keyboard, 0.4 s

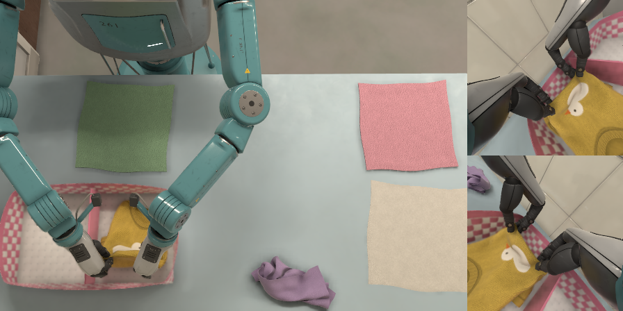R -309 1172 25, 14 99 0, 34 -5 -94, 0, tips 16 38 125, 20 52 126, 6 52 126. L -209 1172 24, -13 99 0, 34 5 94, 1, tips 16 -37 125, 21 -54 126, 2 -52 125. Base. Camera 2042, 0 97 23, 100 0 0

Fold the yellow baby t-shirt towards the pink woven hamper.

R> r2 L> r2 x1
